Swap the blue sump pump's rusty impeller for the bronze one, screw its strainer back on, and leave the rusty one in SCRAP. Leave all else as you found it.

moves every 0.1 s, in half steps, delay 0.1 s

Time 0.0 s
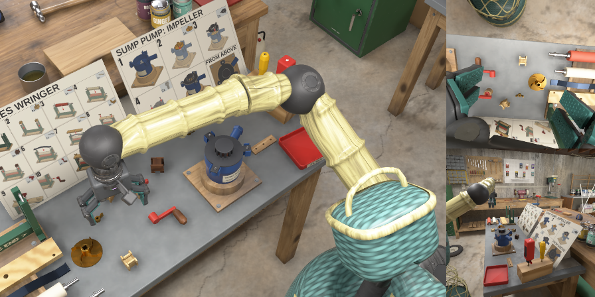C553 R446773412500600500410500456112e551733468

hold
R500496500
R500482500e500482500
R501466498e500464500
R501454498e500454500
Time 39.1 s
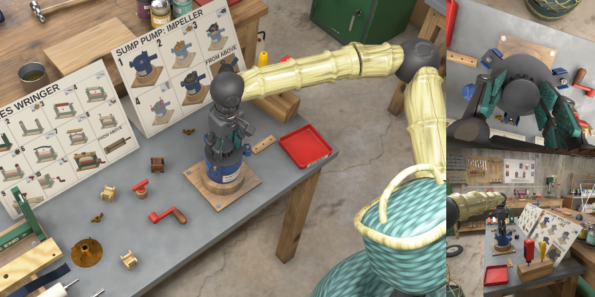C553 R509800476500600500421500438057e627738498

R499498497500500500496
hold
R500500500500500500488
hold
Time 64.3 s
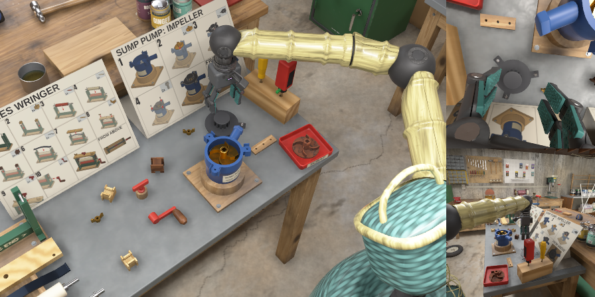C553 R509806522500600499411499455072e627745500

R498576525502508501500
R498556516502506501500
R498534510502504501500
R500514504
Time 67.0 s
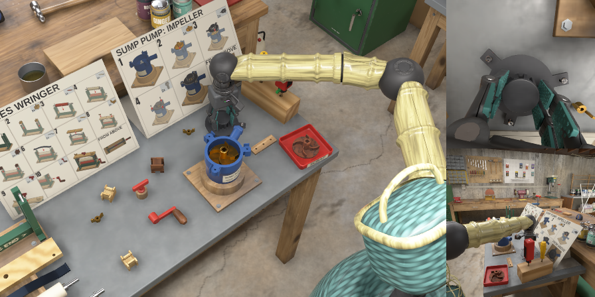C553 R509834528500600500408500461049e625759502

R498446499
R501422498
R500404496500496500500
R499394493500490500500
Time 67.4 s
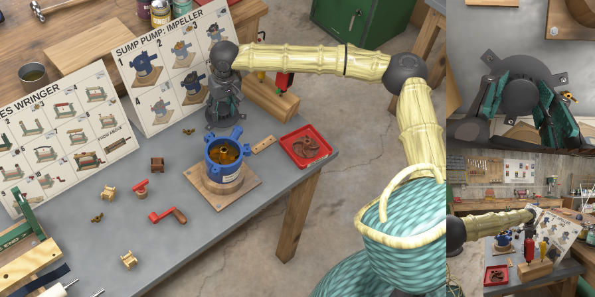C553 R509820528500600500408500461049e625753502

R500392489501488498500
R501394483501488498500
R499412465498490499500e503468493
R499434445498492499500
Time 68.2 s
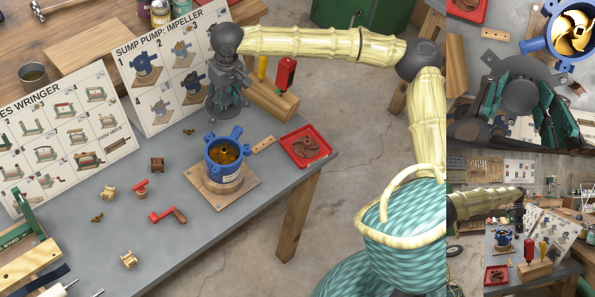C553 R509790507500600501416500446049e628737498

R501504394498488499500
R500506400498488499500
R500512428498492499500
R501520457498496499500
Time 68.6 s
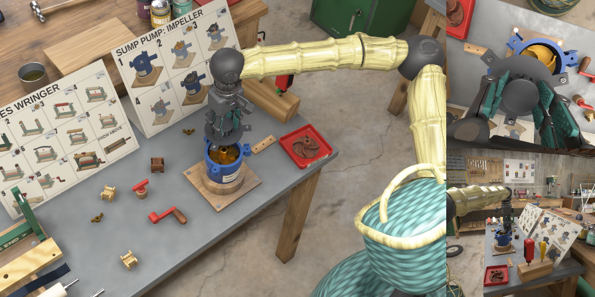C553 R509791485500600501420501439049e628735497

R500516480
hold
hold
hold
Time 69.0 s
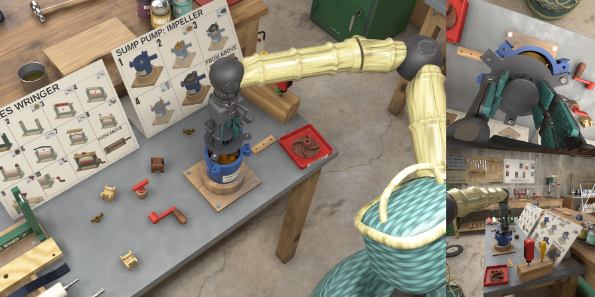C553 R509793481500600500421500439049e628735497

hold
R500504489
R502506479
R502508475
R502510479500498500500e498512504
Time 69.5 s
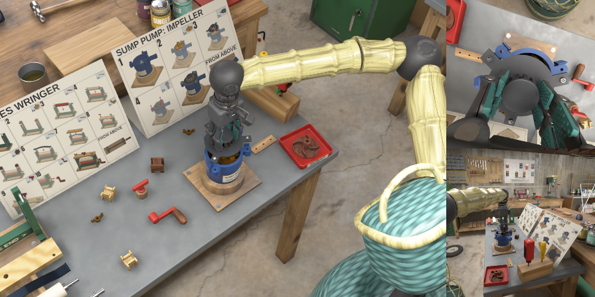C553 R509794479500600500421500439049e627735497

R501514487e498514504
R500516496
R499512497
R496508498
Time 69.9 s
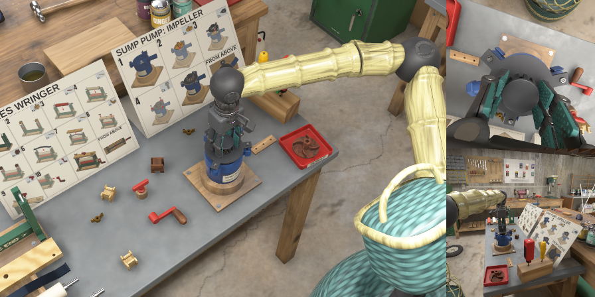C553 R509797476500600500422500438049e627737498

R497504497
R500502496
R504500495
R505500498
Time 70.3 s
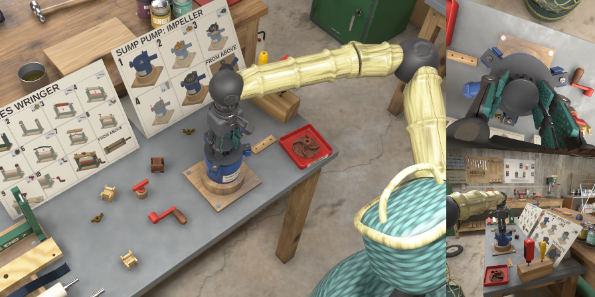C553 R509799476500600500422500438049e626738498

R504500502
R501500503
R498500504
hold
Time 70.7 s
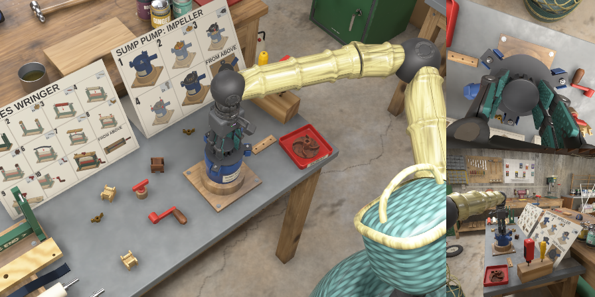C553 R510799476500600500421500438049e627738498

R497500501
R496500498
R499500497
R501502498
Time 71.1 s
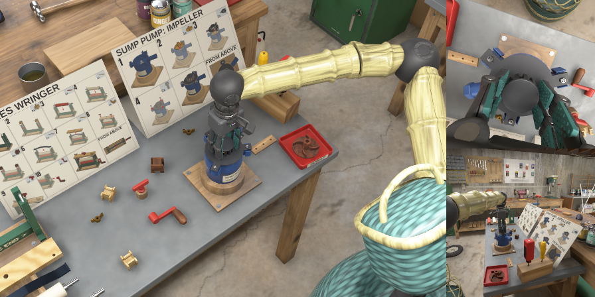C553 R509799476500600500421500438049e627738498

hold
hold
R499502497
R499506497
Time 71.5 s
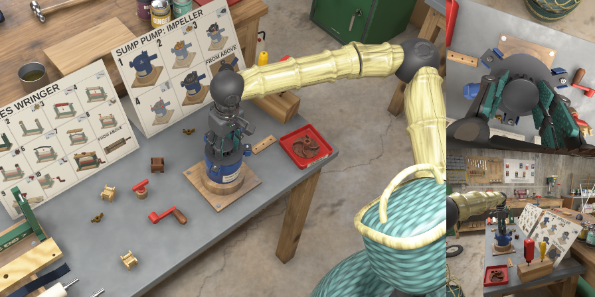C553 R509799476500600500421500438049e627738498

R500506500
R500504500
hold
R500502500500500500519
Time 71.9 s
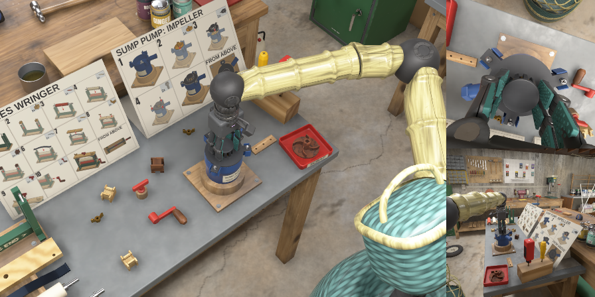C553 R509800476500600500422500438049e627738498

hold
hold
hold
R499494497
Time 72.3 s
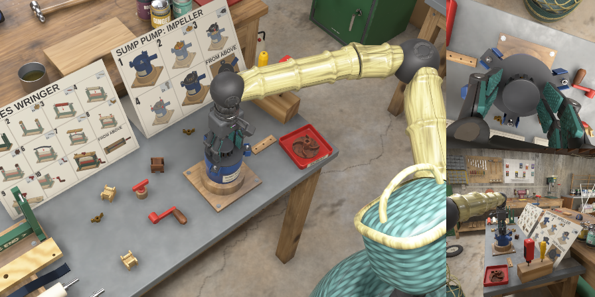C553 R509801476500600500422500438068e627739498

R498468499
R501442503
R511436511
R522448526500500500505
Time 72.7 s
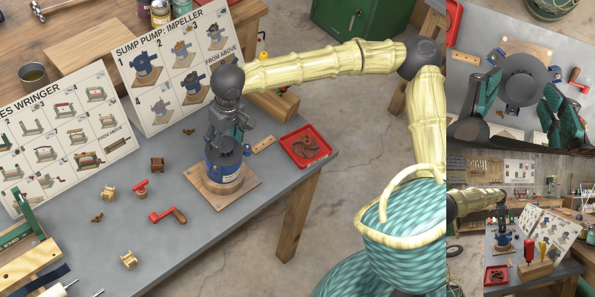C553 R510792476500600500422500438068e627735497

R536464550500498500500
R550474566500496500506
R558478574500494500500
R559480577501494498503e561512499
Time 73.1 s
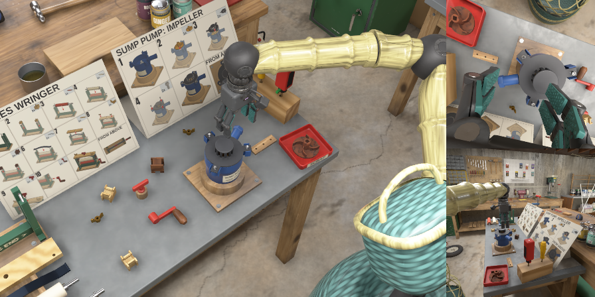C553 R519785488500600500423499436076e637733497

R559482577501496498500e555514499
R559480577501496498503e554512496
R559480577500496500500
R557480576502496501503
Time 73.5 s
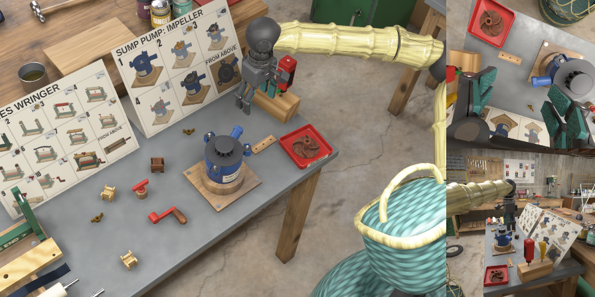C553 R532780505500600499425500433082e649736496

R557482576503496499500
R559484577501496498500
R559488577501494498500
R559492577502494501500
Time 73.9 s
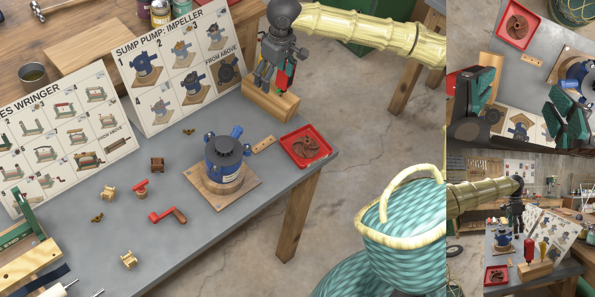C553 R545777522500600499428499431085e659738494

R556496573502496501500
R550496566501496498500
R538498550e516510498
R525498534503498499500e511510500
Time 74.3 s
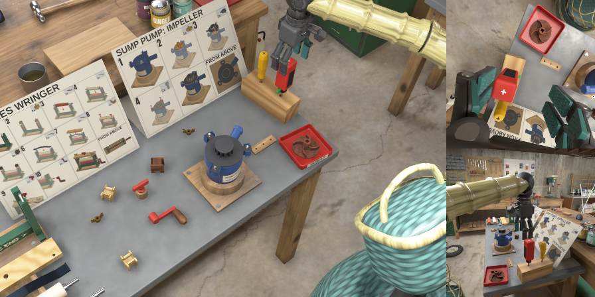C553 R557776537500600499430499428085e666739493

R511498515
R501500503
hold
hold
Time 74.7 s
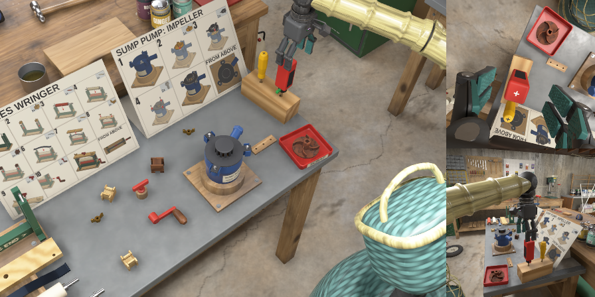C553 R560776541500600500431500428085e668741493

hold
hold
R499498497
hold
hold
R498498499
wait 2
R493526506499500502494
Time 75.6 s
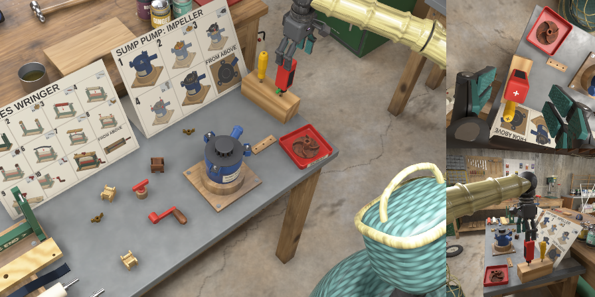C553 R560776541500600500431500428085e667740493

R486554514499500502483
R484578517498502499500
R485588515498502499488
R491584507499500502500
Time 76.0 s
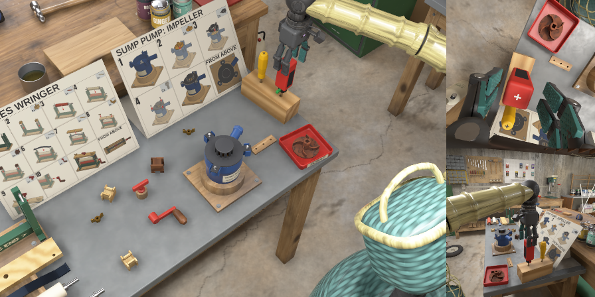C553 R557786543500600499430499428068e666744494

R496570500501500503489
R501550498
R499532497
R498516499
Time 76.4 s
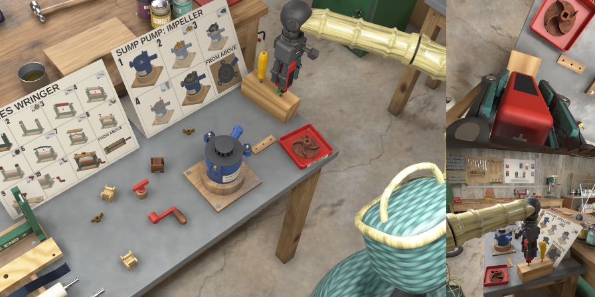C553 R556802544499600499430499428048e666750496

R500504500
hold
R499498497500500500460
R498498499500500500460
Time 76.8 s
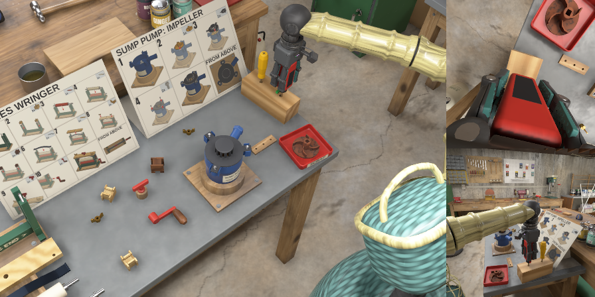C553 R556804544499600499430499428048e666751496

R498500499500500500460
R500500500500500500490
R500500500500500500490
R500500500500500500490
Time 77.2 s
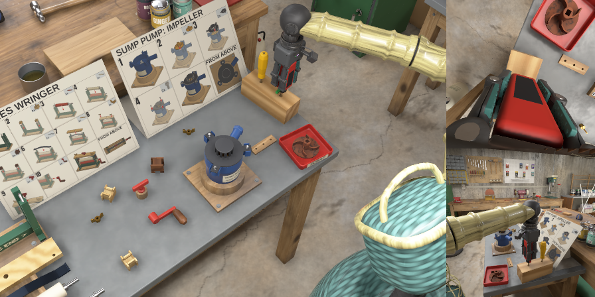C553 R556804544499600499430498428042e666751496

hold
R499500497
hold
hold
hold
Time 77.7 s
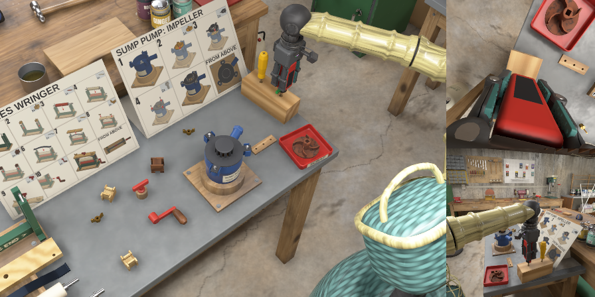C553 R556804544499600499430499428042e666750496

R500468500e498496499
R500434500e494482498
R499404497e491466496
R498396495e489460495
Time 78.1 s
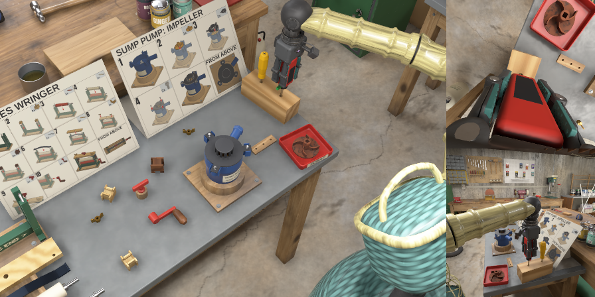C553 R557798545499600498430498428042e666749495

R494412482501504498500
R490440466501510498500
R483472437500518500500
R476494412500526500500
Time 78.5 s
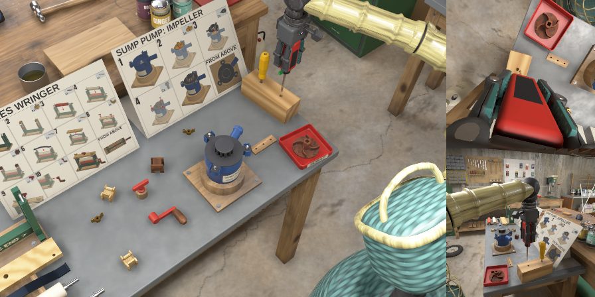C553 R556780541499600499428499431042e665741494

R472504400500528500500
R472506395498530499500
R471508393498530499500
R471508393498530499500e491494501
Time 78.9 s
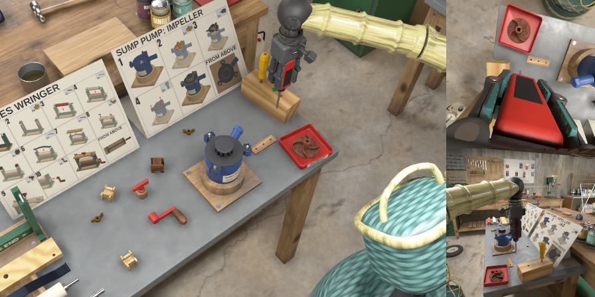C553 R550780520499600500415500448042e666739493

R471508393498532499500
R470510394498532499500
R471508397498530499500
R473506404497526501500
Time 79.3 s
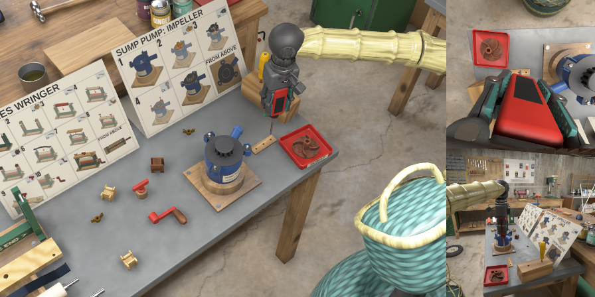C553 R544783497500600501405500469042e663736493

R479504426499520502500
R487504449498514499500
R494502474498508499500
hold
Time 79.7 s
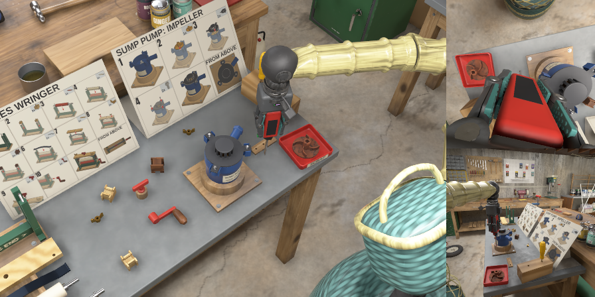C553 R539784481500600500401500484042e658732493

hold
hold
R496520498499500502500
R494540498
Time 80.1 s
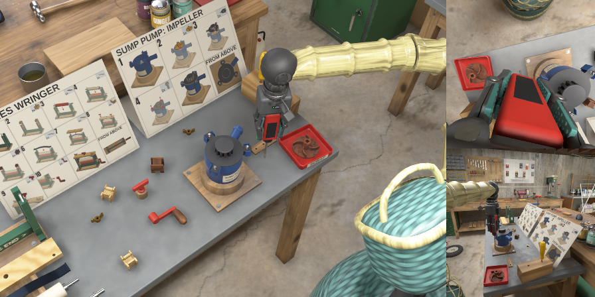C553 R539784480500600500401500486042e658732493

R496550498499502502500
R494546498e501526509
R487530495
R480512496
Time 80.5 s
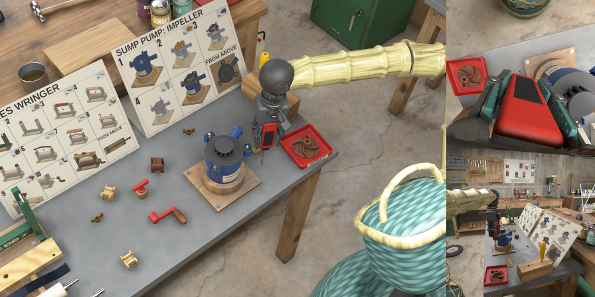C553 R538794480499600499401499487042e657737495

R480502496
R483498495
hold
R498496499
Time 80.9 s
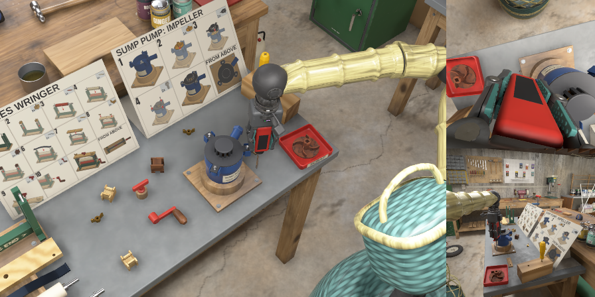C553 R534796479499600499401499486042e653737496

R514488502501498503500
R524476504502494501500
R521462502500484500500
R504452500498476499500
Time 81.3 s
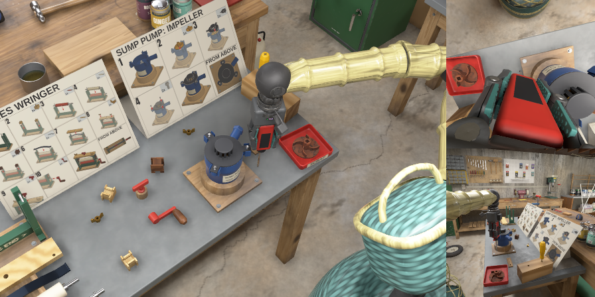C553 R536794480498600500401498484042e656737495

R496446498501470498500
R494444498501468498500
R494442498500466500500
R494444498500466500500
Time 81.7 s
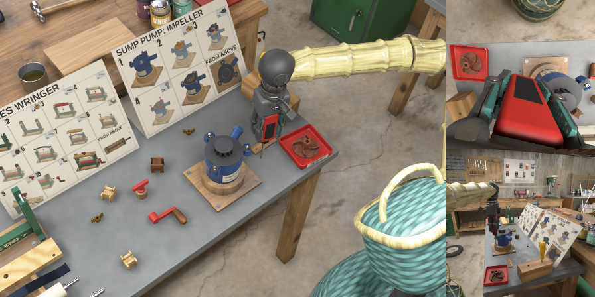C553 R537783480499600499407499464042e656733494

R494444498500468500500e490490498
R493444497500468500500
R490450498500468500500
R484456498500470500500
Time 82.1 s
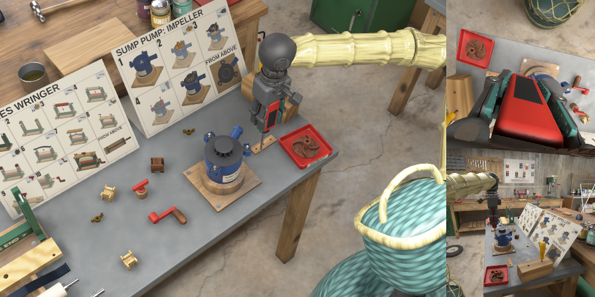C553 R536771479499600499419498441042e654730493

R469468496500478500500
R458480496501490498500
R458492498503496499500
R464498498
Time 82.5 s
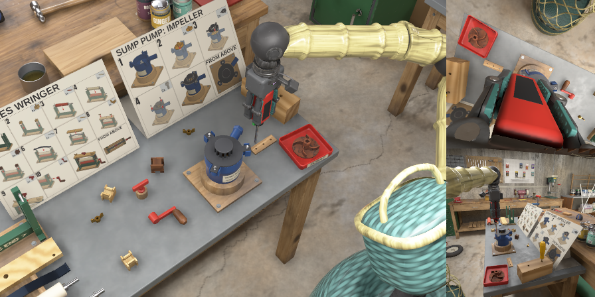C553 R530764479499600498430498429042e647727493

R480500496
R494498500499500502500
R500498500
hold
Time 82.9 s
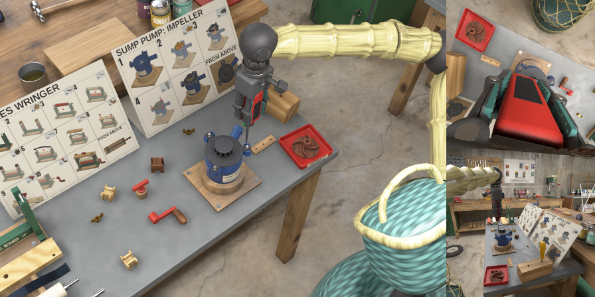C553 R525765479499600499430499428042e643726493

hold
hold
R503504499
R508516497
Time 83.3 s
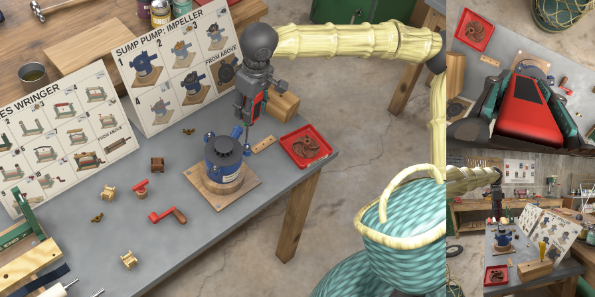C553 R525765479499600499430498428042e643726494

R508522497
R503518497
R499514497
R498516499
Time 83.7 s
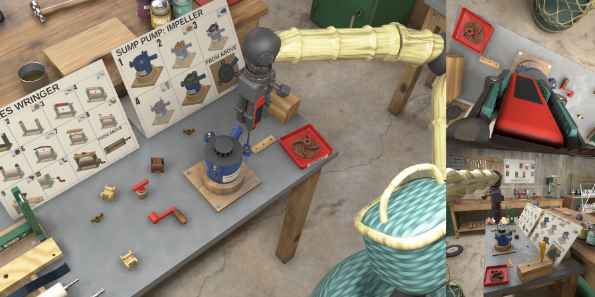C553 R526768478498600499430498428042e645728494

R498520499
R498522499
hold
hold
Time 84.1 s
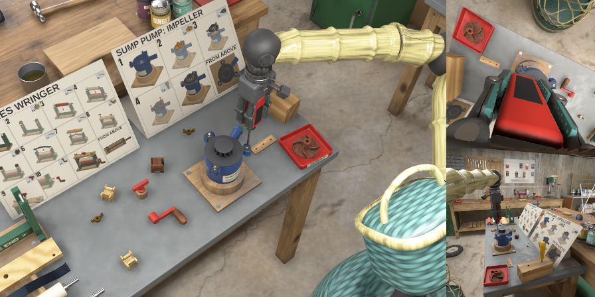C553 R526768478498600500430499428042e645728494

R499520502
hold
hold
hold
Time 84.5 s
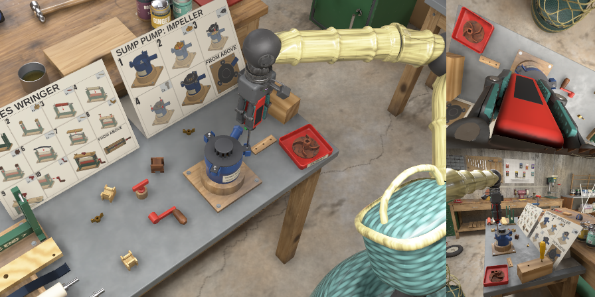C553 R526768478498600499430498428042e645728494

hold
R498520499
R497522501
hold
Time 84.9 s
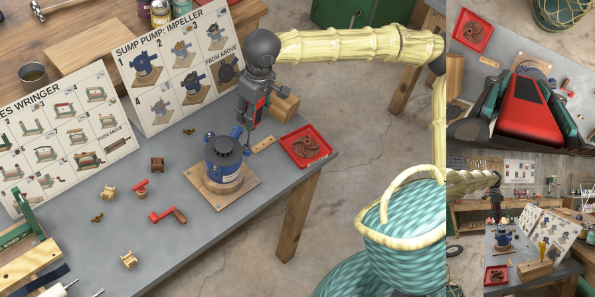C553 R526769478498600500430498428042e645728494

R497524501
hold
hold
hold
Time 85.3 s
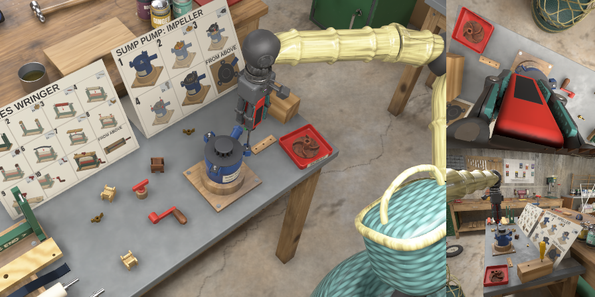C553 R526769478498600500430499428042e644728494

hold
R500524500
hold
hold
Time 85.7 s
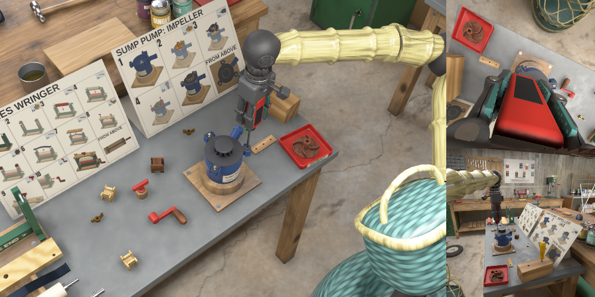C553 R526769478498600500430498428042e645728494

hold
R497524501
hold
hold
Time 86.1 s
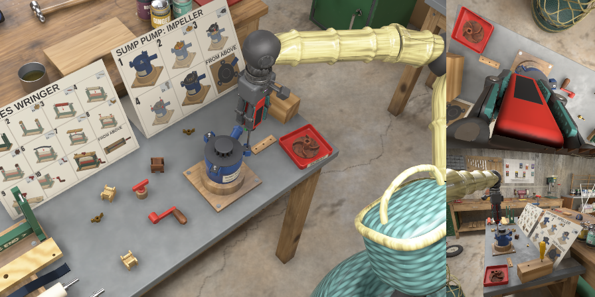C553 R526769478498600500430498428042e645728494

hold
hold
R499524502
hold
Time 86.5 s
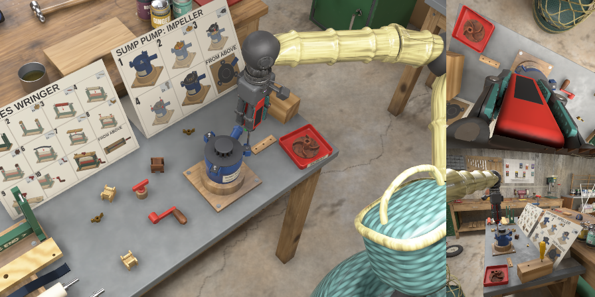C553 R526769478499600500432499427042e644728494

R499524502
hold
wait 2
R499506502
R499488502
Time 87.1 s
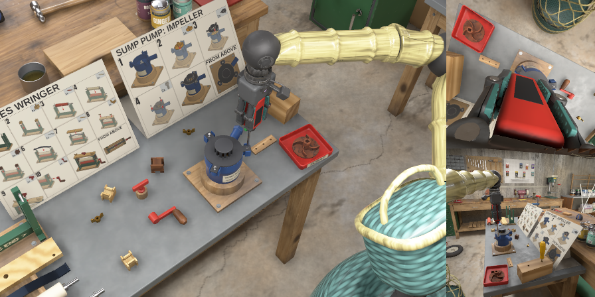C553 R526769478498600500431499427042e645728494

R499468502
R496452494
R480450470503504499500
R461450443
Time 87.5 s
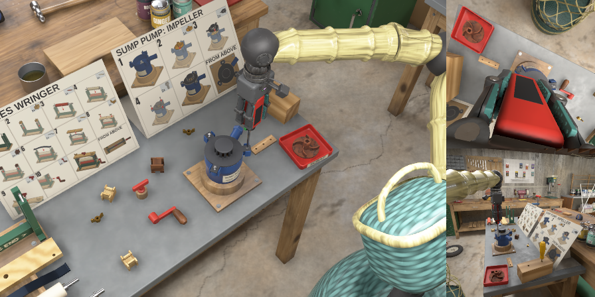C553 R526769479499600498431498427042e644728494

R443490435
R432512446
R433512459498500499500
R437508465
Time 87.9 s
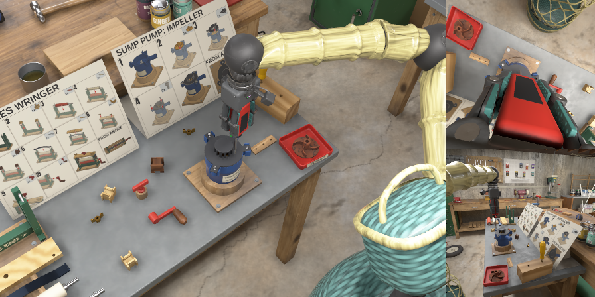C553 R514763467500600499430499429042e631721492

R450508475
R466508488
R484504496
hold
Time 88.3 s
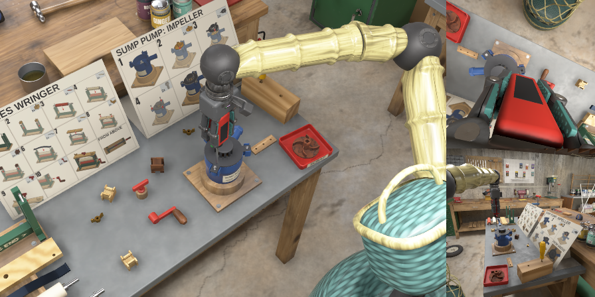C553 R503765461500600499430499429042e619719491

hold
hold
hold
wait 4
R501504498
